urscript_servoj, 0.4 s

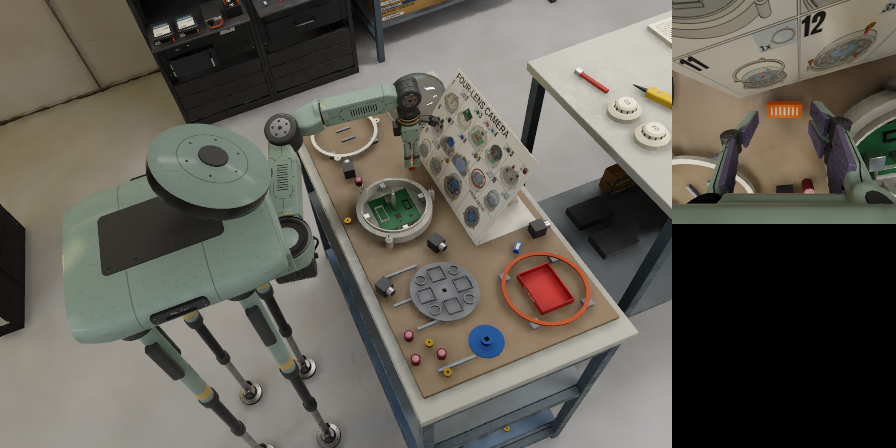R joints -80 111 85 91 69 95 2, 677 277 61, 0 0 -100, -27 -96 0, 65. Torso joints 598. Base. Camera 236 -816 1312, 9 60 -80, 93 -33 -14
servoj([-1.3896, 1.9302, 1.4830, 1.5861, 1.2115, 1.6506, 0.0422])
rq_move(118)
set_torso([0.598])
set_base([0.000, 0.000, 0.0000])

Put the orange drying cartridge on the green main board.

servoj([-1.3985, 1.9046, 1.5064, 1.6186, 1.2364, 1.6188, 0.0306])
set_base([0.000, 0.000, 0.0001])
